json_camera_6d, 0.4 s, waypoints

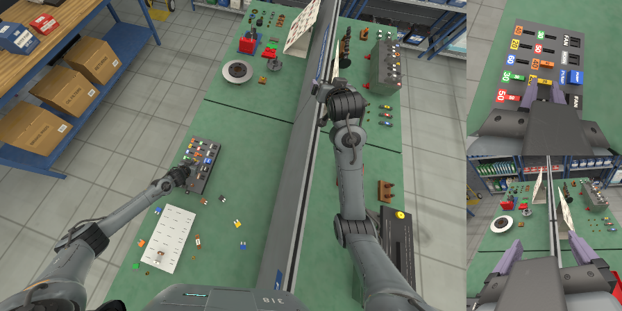R 343 -252 593, 23 -61 76, 97 17 -17, 94. L -218 41 951, 21 -30 93, 95 30 -11, 28. Base. Camera 973, 0 -36 -93
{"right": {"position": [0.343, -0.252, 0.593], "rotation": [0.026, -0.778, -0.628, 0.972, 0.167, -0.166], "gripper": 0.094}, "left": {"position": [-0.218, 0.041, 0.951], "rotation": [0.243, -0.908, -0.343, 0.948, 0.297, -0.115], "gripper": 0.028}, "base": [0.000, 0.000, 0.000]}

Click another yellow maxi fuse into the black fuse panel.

{"right": {"position": [0.343, -0.252, 0.593], "rotation": [0.026, -0.778, -0.628, 0.972, 0.167, -0.166], "gripper": 0.094}, "left": {"position": [-0.219, 0.053, 0.965], "rotation": [0.242, -0.909, -0.339, 0.948, 0.296, -0.116], "gripper": 0.000}, "base": [0.001, 0.000, 0.000]}
